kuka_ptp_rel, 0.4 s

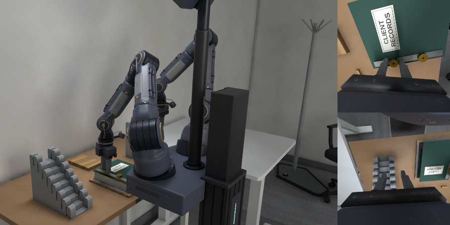R joints -18 11 -12 133 -27 42 27, 307 -201 211, 0 0 -100, -2 100 0, 40. L joints -57 66 -52 119 61 33 41, 372 97 79, 0 0 -100, -96 26 0, 32. Torso joints 577. Base. Camera -647 1079 746, 55 -79 -27, -81 -58 4

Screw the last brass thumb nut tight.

L: PTP_REL {A1 -2.63, A2 3.42, A3 -3.80, A4 -0.05, A5 5.03, A6 3.92, A7 23.26}
L: GRIP(0.0)
